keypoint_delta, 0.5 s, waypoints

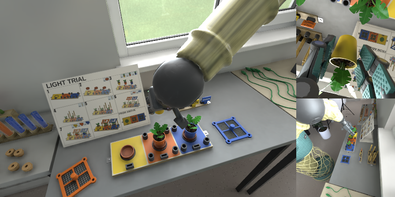R 12 330 343, -12 79 60, -98 1 -20, 46. Base. Camera 517, -5 66 75, 100 8 0

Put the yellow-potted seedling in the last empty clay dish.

R400516431500500497508500502 B500500500
